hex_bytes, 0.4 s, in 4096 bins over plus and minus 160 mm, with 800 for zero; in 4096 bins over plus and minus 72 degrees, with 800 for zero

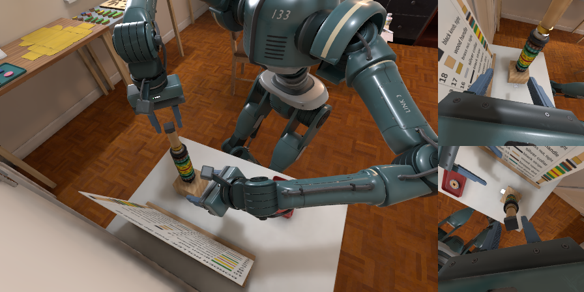R -159 378 371, 0 100 0, -96 0 -29, 43. L -90 507 263, -66 61 44, 56 0 83, 74. Base. Camera 728, -7 79 61, 100 8 0

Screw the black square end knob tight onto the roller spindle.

8037FE8017FC8043B19B9800800800800800800535800800800
